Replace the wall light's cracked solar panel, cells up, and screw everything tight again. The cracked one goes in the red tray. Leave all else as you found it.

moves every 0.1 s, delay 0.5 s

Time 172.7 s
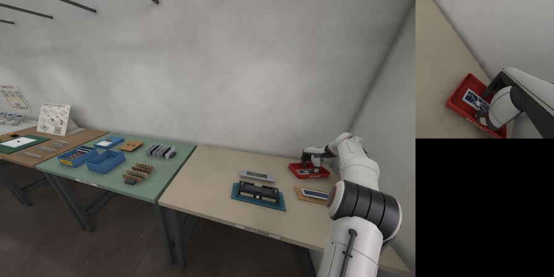C526 R652633419513599504492497600024t521535676i521598678m509562594r486558584l469558576e585569304

R495460490512502494500i500503500m500500508l500501504
R493467485515503493500m500500507r500500503l500500502
R490473478515505494500l500500502
R488476470515506495500m500500503r500500503
R485482463511507498500r500500503l501500502
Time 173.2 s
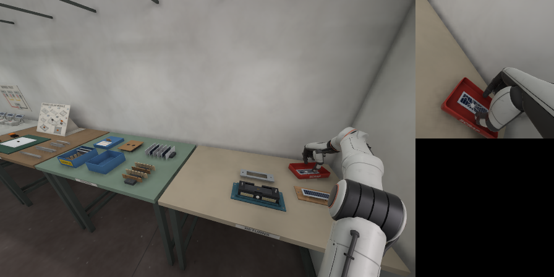C526 R652621418517598510493491599031t521530676i521602678m509562598r486558586l469557578e582563300

R482487455507509503500r500500503
R480493452502509507500r500500503l501499501
R480500451498509509500r500499502l500499501
R482506457493508511500l500499501
R486510465489506513500
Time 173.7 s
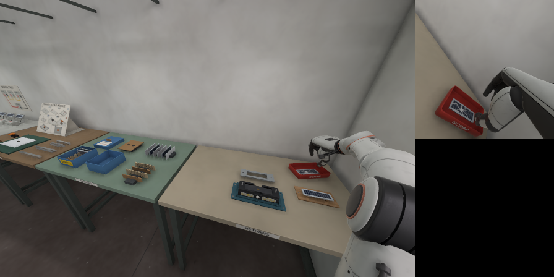C526 R646606404529590534502464593032t521529676i521604678m509562605r486558591l469558582e566544278

R491516473485505514500l501499501
R493522478483505514500
R494528482485503512500l501499501
R496534488489501508500
R498534493492500505500
